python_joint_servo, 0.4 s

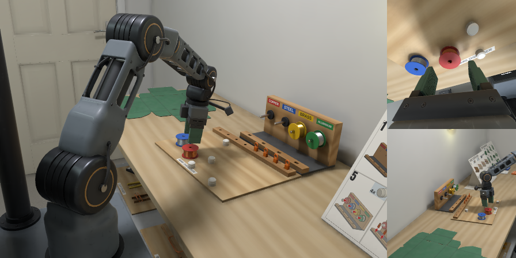R joints -36 32 89 6 64 -131, 446 301 883, -12 3 -99, -27 -96 1, 66. Torso joints 402. Base. Camera -4 -639 1314, 40 84 -37, 90 -43 2
arm.servo_j([-0.625, 0.564, 1.546, 0.107, 1.118, -2.293])
arm.gripper.move(0.066)
torso.move(0.402)
base.move(0.000, 0.000, 0.000)

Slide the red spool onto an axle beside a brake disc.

arm.servo_j([-0.623, 0.602, 1.547, 0.203, 1.147, -2.346])
